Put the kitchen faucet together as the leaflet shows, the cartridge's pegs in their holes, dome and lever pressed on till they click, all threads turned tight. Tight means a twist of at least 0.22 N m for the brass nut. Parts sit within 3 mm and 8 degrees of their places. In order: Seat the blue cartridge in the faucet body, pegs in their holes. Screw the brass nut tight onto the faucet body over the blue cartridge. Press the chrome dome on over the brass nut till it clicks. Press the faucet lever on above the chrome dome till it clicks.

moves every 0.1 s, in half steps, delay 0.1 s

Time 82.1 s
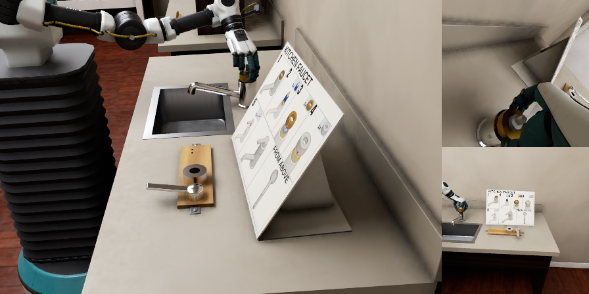C530 R511625576500600500540500408043t514516625i524574626m507574626r489542556l478542551e422589588

R500496503500466500500t500498500i500502500m500502500
R497498503500438500500t500496500i500504500m501504500
R497498503500414500500t500495500i500507500m500507500r500499502l500499501
R496496501500404500500t500498500r500499504l500499503
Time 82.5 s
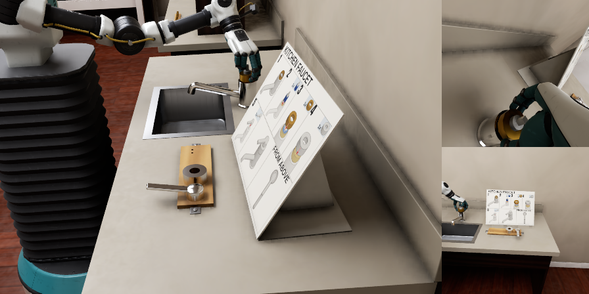C530 R512625576500600500562501422050t514512625i524577626m507577626r489542556l478542551e418599588

R499496501499398499500t501501500i500503500m500503500r500498507l501498506
R499496501499396499500l501499504
R499498501500394500500r500500504
R499496501500394500500r500500502l500500502
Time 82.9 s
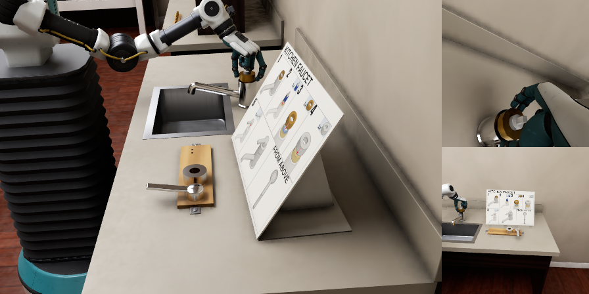C530 R512625576500600500597500476054t515512625i524581626m507581626r490540563l478540556e414607581

R497496503500396500500r500500502
R497496503501396499500r500500502
R497494503501420499500r500500502l501500502
R497496503501454499500
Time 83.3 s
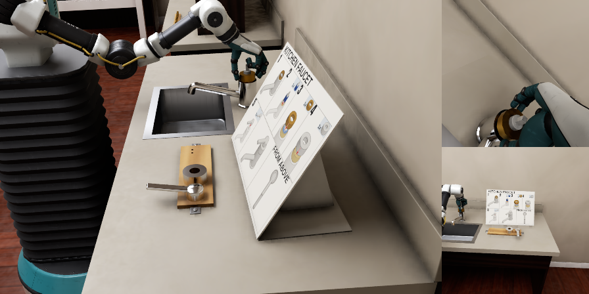C530 R512625576500600500591500541054t515512625i524581626m507581626r490540565l478540558e418605570

hold
R497496503t500501500i500499500m500498500l500499501
Rt500505500i500495500m500494500
R497496500
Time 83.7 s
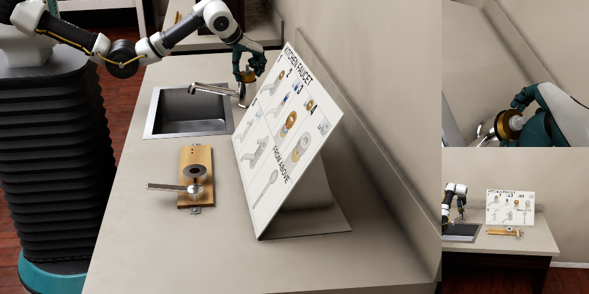C530 R512624577501600500585499552053t515513625i524580626m507580626r490540566l478539559e419605569

Rt500499500i500495500m500494500
Rt500499500i500494500m500494500
Ri500494500m500499500
Rt500507499i499497499m499496498
